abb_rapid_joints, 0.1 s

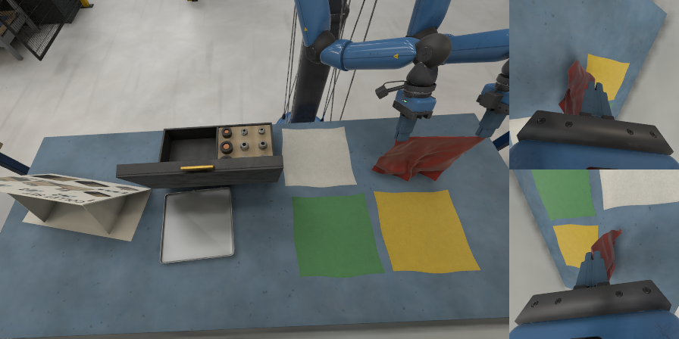R joints -39 21 99 -16 -99 -56, 534 75 218, 44 0 -90, -90 0 -44, 3. L joints 11 12 116 5 -103 -99, 557 291 237, 44 0 -90, 90 1 44, 2. Torso joints 802. Base. Camera 896 -363 788, -46 0 -89, 8 100 -4
T_ROB_R: MoveAbsJ [-39.3,21.2,98.9,-16.4,-98.8,-56.5], vmax, fine, tool0;
T_ROB_R: g_MoveTo 3.1;
T_ROB_L: MoveAbsJ [11.2,12.5,115.9,4.8,-102.8,-98.6], vmax, fine, tool0;
T_ROB_L: g_MoveTo 1.9;
Set_torso [802.0];
Set_base [0.0,0.0,0.0];

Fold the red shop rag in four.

T_ROB_R: MoveAbsJ [-40.7,18.1,100.2,-16.4,-98.0,-54.7], vmax, fine, tool0;
T_ROB_R: g_MoveTo 4.9;
T_ROB_L: MoveAbsJ [11.9,7.5,118.4,4.9,-100.4,-99.5], vmax, fine, tool0;
T_ROB_L: g_MoveTo 3.0;
Set_base [0.1,0.0,0.0];
